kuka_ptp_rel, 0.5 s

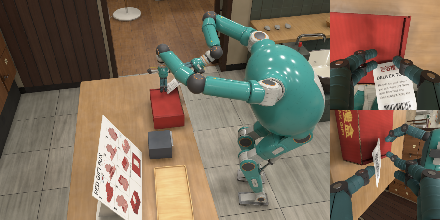R joints 123 62 -84 140 34 -78 95, 517 -26 154, 80 32 -50, 46 20 86, 31, tips 0 -25 145, 12 23 147, -12 23 146. L joints 126 37 -76 66 -85 95 -19, 612 30 114, 4 2 -100, 25 -97 -1, 26, tips 0 22 145, 12 -21 147, -12 -21 146. Torso joints 343. Base. Camera 367 1484 1218, 12 -75 -65, -99 -13 -4

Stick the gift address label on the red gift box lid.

R: GRIP(32.6)
L: PTP_REL {A1 -1.63, A2 1.05, A3 -0.33, A4 3.63, A5 -0.65, A6 -1.47, A7 2.13}
L: GRIP(26.4)
